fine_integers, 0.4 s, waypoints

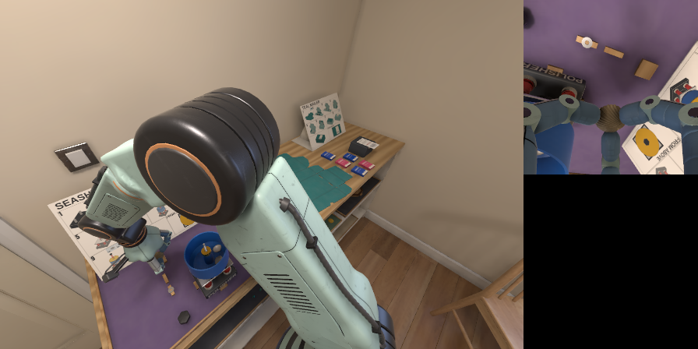R 458 194 1009, 15 -11 -98, 98 -11 16, 21, tips 0 -20 133, 16 9 133, -15 9 132. Base. Camera 34 154 1571, 58 -50 -64, -65 -76 0
45847,19377,100939,22156,19617,603,2074,0,-1956,13257,1554,859,13254,-1542,888,13243,0,0,0

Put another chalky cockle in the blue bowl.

41657,7415,106180,16846,22652,-153,579,0,-1583,13056,1085,681,13015,-1105,617,13003,0,-4,0
